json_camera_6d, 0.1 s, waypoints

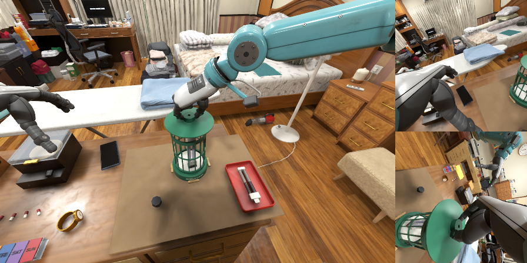R -25 -45 449, -9 41 91, -98 15 -16, 15, tips 16 25 124, 15 66 125, 6 45 63. L -304 -12 365, 37 60 71, 34 63 -70, 96, tips 14 27 114, 21 -121 115, 4 -122 116. Base. Head -17 42. Camera 535, 0 -75 -67
{"right": {"position": [-0.025, -0.045, 0.449], "rotation": [0.201, 0.902, -0.383, -0.976, 0.150, -0.159], "gripper": 0.015, "thumb": [0.016, 0.025, 0.124], "index": [0.015, 0.066, 0.125], "middle": [0.006, 0.045, 0.063]}, "left": {"position": [-0.304, -0.012, 0.365], "rotation": [0.865, -0.500, -0.029, 0.340, 0.629, -0.700], "gripper": 0.096, "thumb": [0.014, 0.027, 0.114], "index": [0.021, -0.121, 0.115], "middle": [0.004, -0.122, 0.116]}, "base": [0.000, 0.000, 0.000], "head": [-0.304, 0.729]}

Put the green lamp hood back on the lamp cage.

{"right": {"position": [-0.029, -0.053, 0.462], "rotation": [0.146, 0.912, -0.384, -0.987, 0.107, -0.119], "gripper": 0.000, "thumb": [0.017, 0.045, 0.119], "index": [0.018, 0.047, 0.119], "middle": [0.006, 0.044, 0.063]}, "left": {"position": [-0.304, -0.012, 0.364], "rotation": [0.865, -0.501, -0.030, 0.339, 0.629, -0.700], "gripper": 0.096, "thumb": [0.014, 0.028, 0.114], "index": [0.021, -0.120, 0.115], "middle": [0.004, -0.122, 0.116]}, "base": [0.000, 0.000, 0.001], "head": [-0.287, 0.728]}
